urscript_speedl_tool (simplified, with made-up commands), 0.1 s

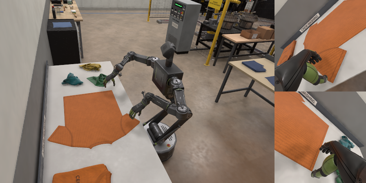R -202 1098 1619, 0 100 0, -94 0 -34, 78, tips 15 -1 125, 21 93 126, 4 91 126, -12 93 122, -28 94 107. L 73 1099 1190, 0 100 0, 94 0 34, 57, tips 15 -13 125, 21 -84 125, 4 -85 125, -12 -83 122, -27 -84 111. Base. Camera 2001, 5 58 81, 100 -8 0

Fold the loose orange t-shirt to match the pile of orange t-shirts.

right: speedl(in_tool([0.003, 0.007, 0.121, 0.00, 0.00, 0.00]), a=5)
right: rq_move(90)
right: set_thumb([0.000, 0.018, 0.002])
right: set_index([0.000, -0.036, 0.001])
right: set_middle([0.000, -0.099, -0.001])
right: set_ring([0.000, -0.082, 0.001])
right: set_little([0.005, -0.054, 0.001])
left: speedl(in_tool([-0.008, 0.006, 0.117, 0.00, 0.00, 0.00]), a=5)
left: rq_move(127)
left: set_thumb([0.000, -0.068, -0.011])
left: set_index([0.000, 0.017, -0.003])
left: set_middle([0.000, 0.000, 0.000])
left: set_ring([0.000, 0.017, 0.000])
left: set_little([-0.002, 0.048, -0.010])
set_base([0.000, 0.000, 0.00])
